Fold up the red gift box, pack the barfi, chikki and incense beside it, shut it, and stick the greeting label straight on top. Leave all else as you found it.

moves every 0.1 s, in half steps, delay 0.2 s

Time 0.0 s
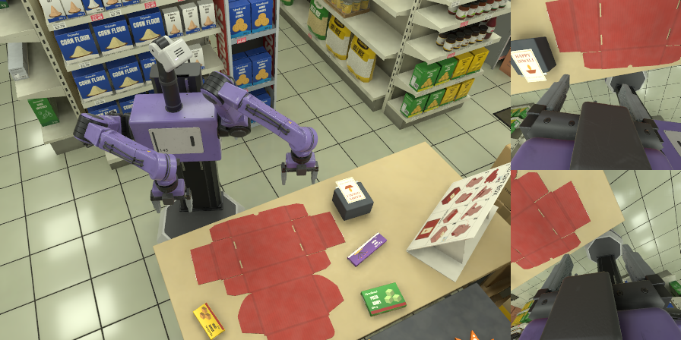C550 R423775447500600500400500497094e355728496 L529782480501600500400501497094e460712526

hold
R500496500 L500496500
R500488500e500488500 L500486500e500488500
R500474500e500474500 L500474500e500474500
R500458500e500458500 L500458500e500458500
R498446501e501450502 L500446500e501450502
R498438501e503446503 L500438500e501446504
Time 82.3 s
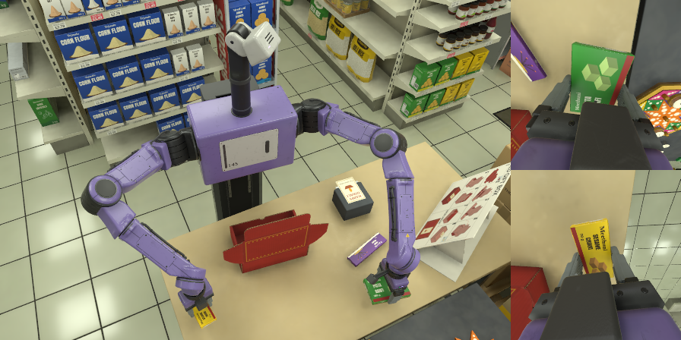C550 R443815380500600499414500449055e385718420 L597818395500600499517499401085e592722467

R438482538502532501500 L496488507500546500500e515504515
R467492524 L494488510500544500500e512502513
L496490509500544500500e512504513
L498492507501544502500
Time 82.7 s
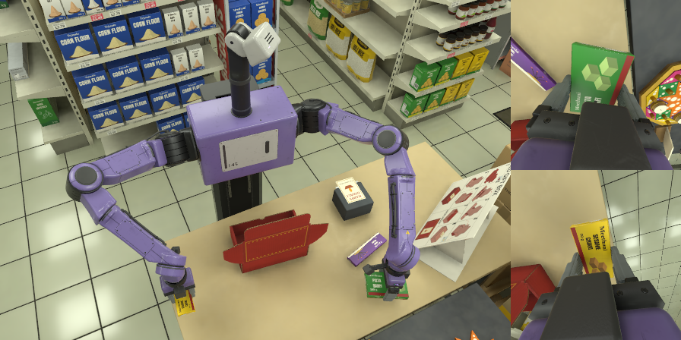C550 R430811387500600499404500470055e370718432 L596815396500600500490500401085e594721470

L498492507501546502500
L494490510500544500500
L493490512500544500500
L493490512500544500500
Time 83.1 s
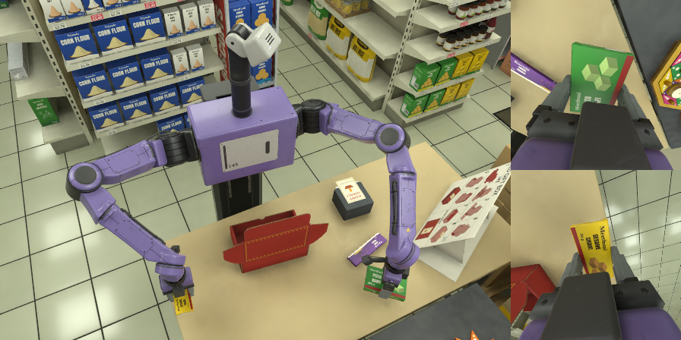C550 R430811388499600500404500471055e370718433 L596814397499600500464500407085e596721472

L495492512500546500500
L496494509500546500500
L494494510500546500500e513506515
L493492512500544500500
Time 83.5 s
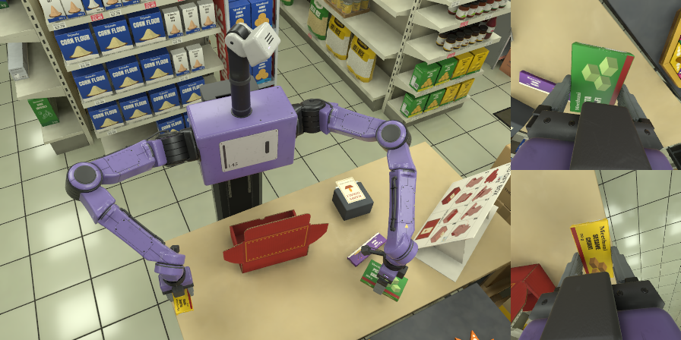C550 R430811388500600500404500471055e369718433 L595813399500600500440500420085e598720474

L494492514500544500500
L493494512500544500500
L495494512500544500500
L493494512500544500500
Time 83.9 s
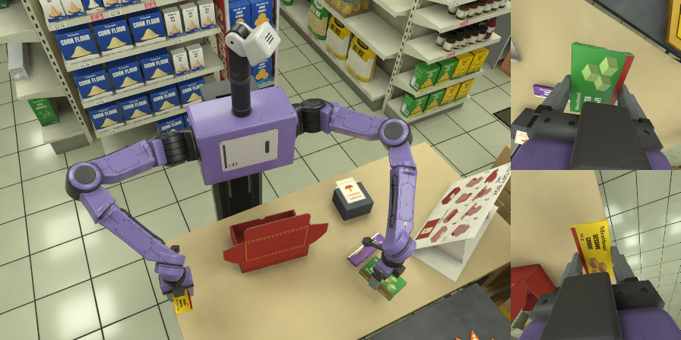C550 R430811388500600500404500471055e370718433 L594812401500600500421500439085e600721477

L493492512500544500500
L493492512500542500500e511506518
L496494509500530500500
hold
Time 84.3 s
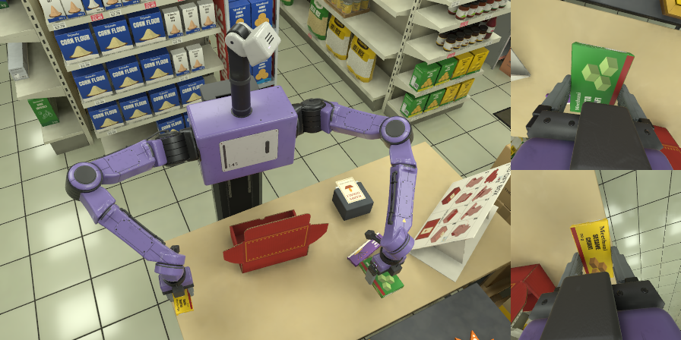C550 R430811388500600500404500471055e370718433 L593811403500600500407500462085e601721479

hold
hold
hold
hold
L499498502
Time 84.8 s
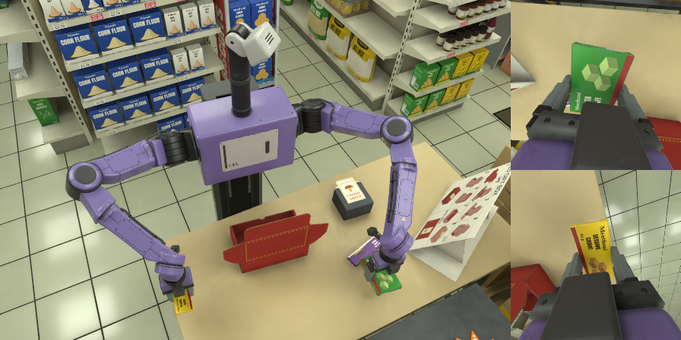C550 R430811388500600500404500471055e370718433 L592810404500600500404500471085e602722480

R499498502 L499498502500502500500
hold
hold
hold
B499500500
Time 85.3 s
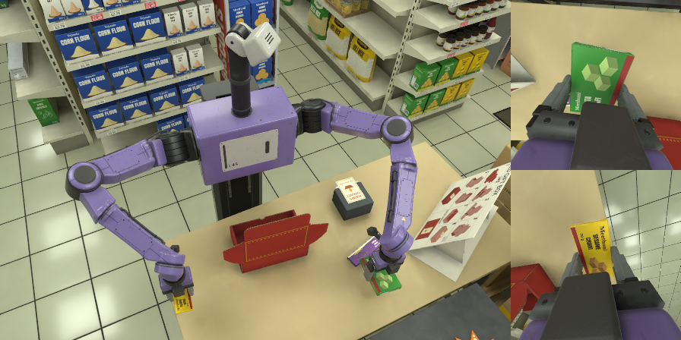C550 R429811388500600500404500471055e369718433 L592810404500600500404500472085e602722481

B492500500
B478500500
B462500501
B450500502
B443500502
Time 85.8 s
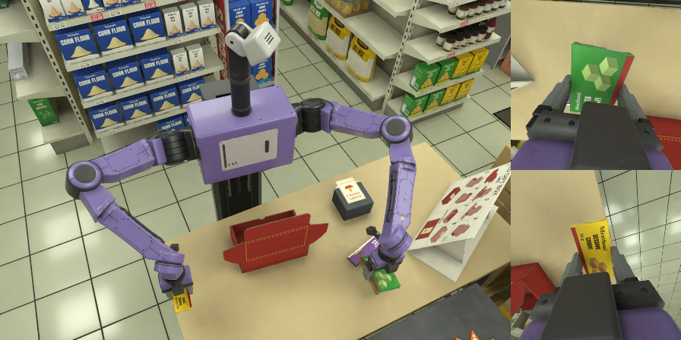C550 R428811393499600501404500472055e367718442 L590812408500600501404500473085e600722488

B442500502
B447500502
B457500501
B470500500
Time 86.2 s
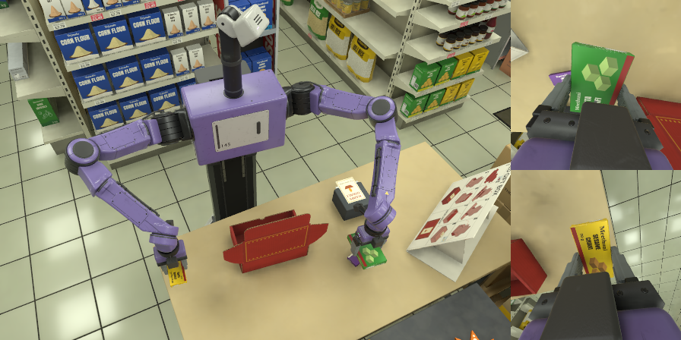C550 R421810414500600500404500471055e361718459 L584810430500600500404500472085e595722506

B486500500
hold
hold
hold
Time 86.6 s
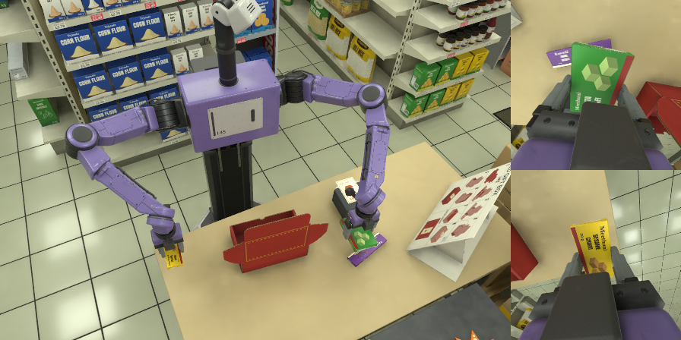C550 R418810427500600499404500471055e358718471 L580810443500600499404500472085e591722519

hold
hold
hold
hold
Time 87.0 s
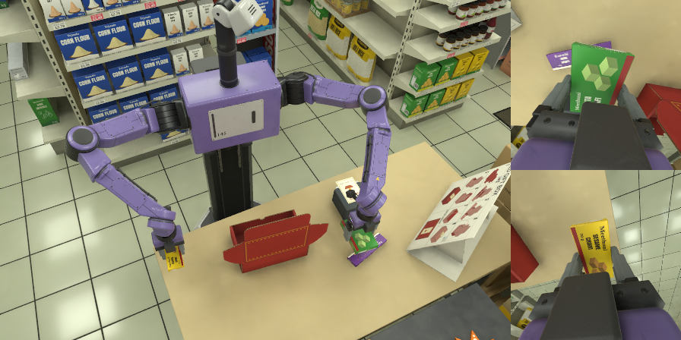C550 R418811425500600500404500471055e358718471 L581811442500600500404500472085e591722519

R501500498
hold
hold
hold
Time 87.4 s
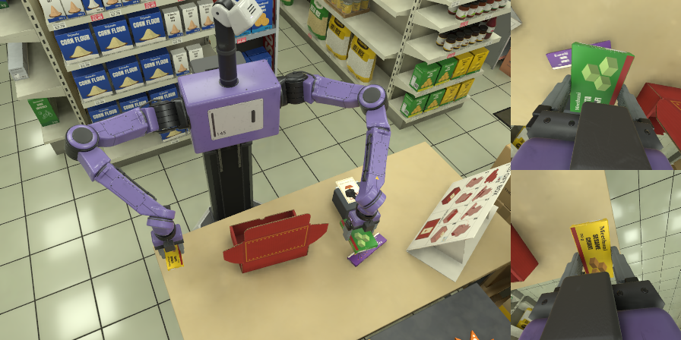C550 R418811426500600500404500471055e358718471 L581811442500600500404500472085e591722519

R524486520 L469498532
R548474538 L440500561
R567464554 L418498585e520480550
R573460558 L414498593e517482547
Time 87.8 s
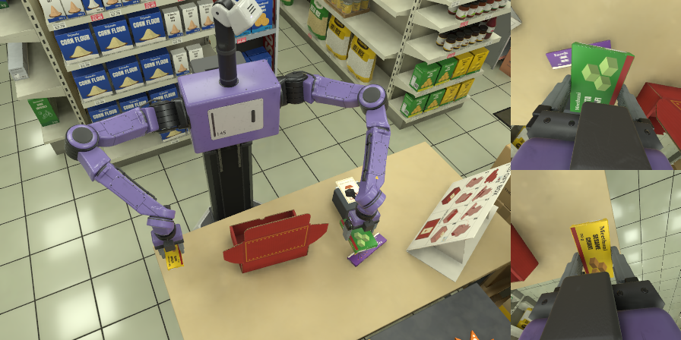C550 R420810427500600500404500471055e359717470 L578811444500600500404500472085e592720521

R573460558 L410498594e517490545
R567464554 L407498589
R548476536 L401500576
L392498560
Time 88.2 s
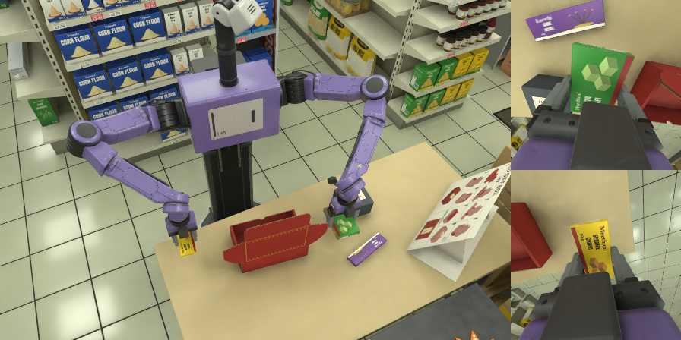C550 R431804436499600500404499471055e363711468 L565810458500600499404500472085e594718528

L383498529e471478450
L379498499e455480421
L383500467e439484403
L389500444e430490399
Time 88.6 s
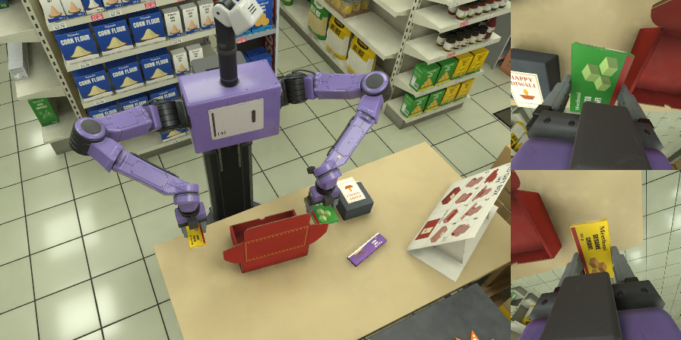C550 R437801441499600500404499471055e367708467 L548810468500600500404500472085e593715527

L394500432e423494403
R501498502 L394498428e418504409
L394496426498500501500e414506416
L397496431e417514426
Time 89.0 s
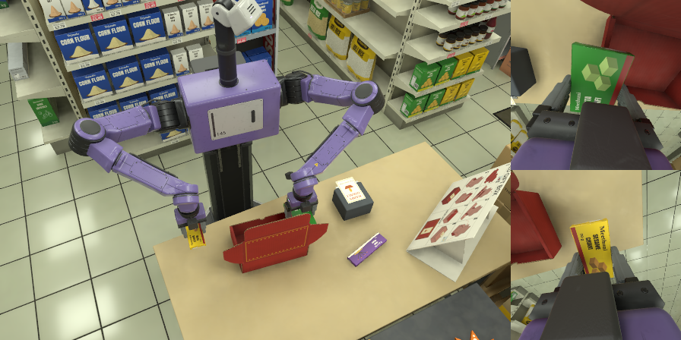C550 R437801440499600500404500471055e367708467 L526811459500600501404501472085e578713506

L428496450
L461498474
hold
hold
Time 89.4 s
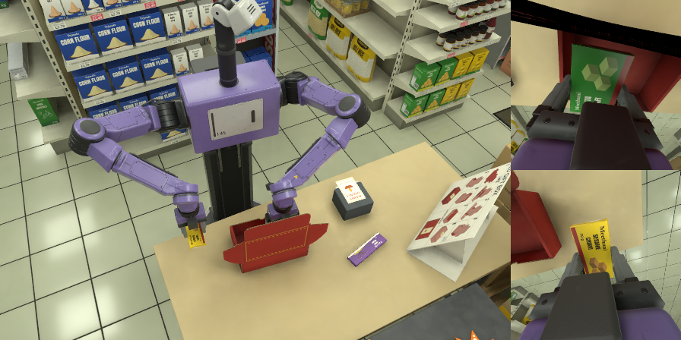C550 R436801440500600500404500471055e367708467 L511811449501600501404501472085e567714496

hold
L502538499
L502578499500502500500
L502604501e487562475
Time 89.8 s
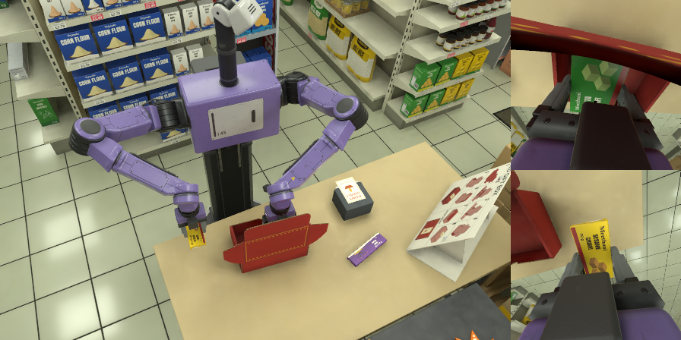C550 R437801441500600500404500471055e367708467 L510811449500600500404500472085e566715496

L504602501e488562479
L502586501e489558482
L502568501
L500546500
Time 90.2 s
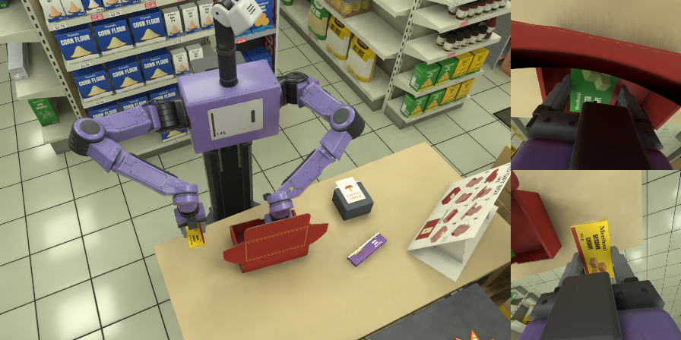C550 R437801440500600500404500471055e367708467 L510825448500600500404500473085e564723492

L501532502
hold
L501508502500500500510
hold
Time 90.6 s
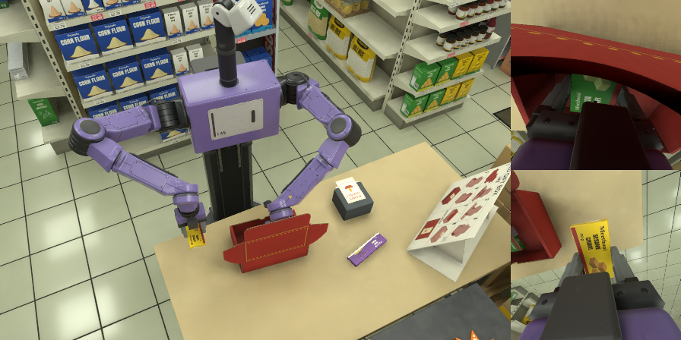C550 R437801441500600500404500471055e367708467 L510835448500600500404500473085e563729490

hold
hold
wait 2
R539506499500502500500e536494473 L500454500
R579514500e577488449 L500410500
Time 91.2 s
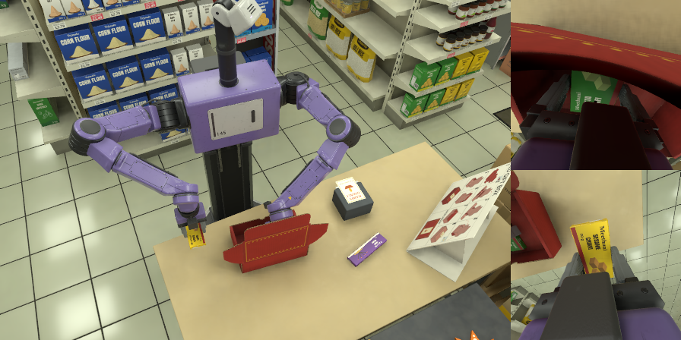C550 R437801441500600500404500471055e367708467 L510836449500600500404500473094e563730490

R611520504 L504374501
R624522504499500498500 L516374504500502500500e531426537
R624520506 L541392511500512500500e547444547
R623522507 L568420518502524499495e564466559
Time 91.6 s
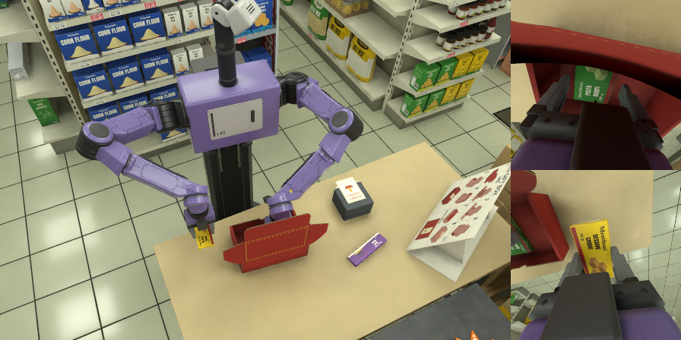C550 R446803441499600500404499472055e377706460 L510825449500600500404500473094e565722492

R620522506 L597454527502534499500e580488571
R622522505 L616480529502540499494e584508576
R624522504 L630496532502542499500e584518584
R616520505 L633502531502544499497e579522590
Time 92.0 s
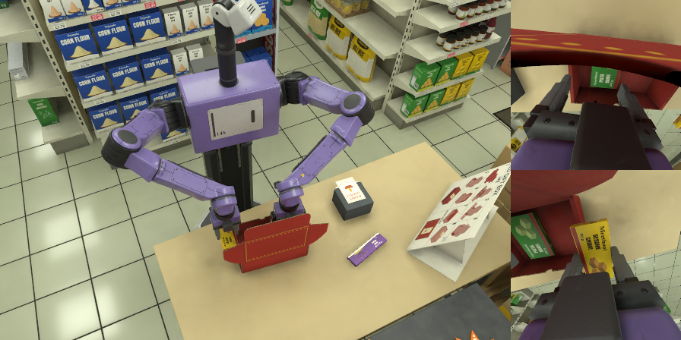C550 R467807441499600500404499472055e398706452 L520809451500600499401500484089e575714502

R582514504 L634502525502544499500e568526587
R542506503 L632502512502546499497e555528578
L632502496502546499500e541528563
L630502482500546500497e531530550
